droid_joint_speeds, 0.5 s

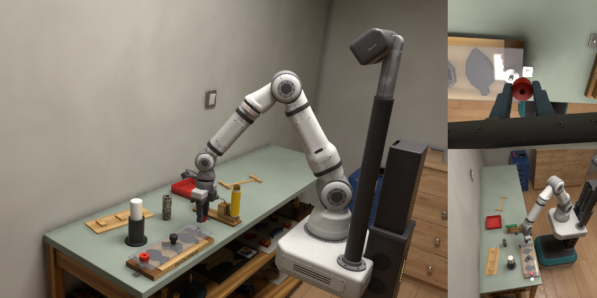R joints -29 26 119 0 35 -159, 456 219 883, 0 0 -100, 13 -99 0, 29. Torso joints 474. Base. Camera -323 1311 1564, 52 -80 -29, -82 -56 8

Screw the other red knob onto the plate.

[-0.08, 0.00, 0.05, -0.02, -0.05, -0.20, 0.77, 0.000, 0.000, 0.000, 0.000]
